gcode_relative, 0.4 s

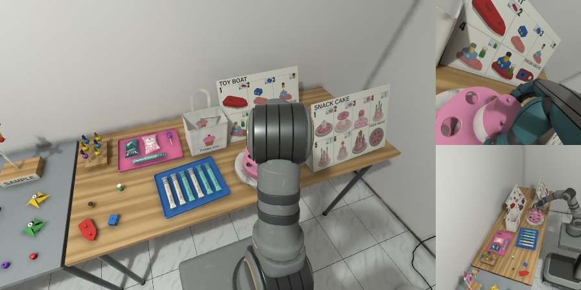R 473 -223 162, -1 1 -100, 78 -63 -2, 63, tips 12 1 105, 18 77 105, 4 78 105. Base. Camera 14 133 775, 63 -22 -75, -33 -94 0

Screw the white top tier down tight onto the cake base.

G91 G1 X-0.3 Y-0.4 Z1.5 A0.2 B0.1 C24.5 S63.3
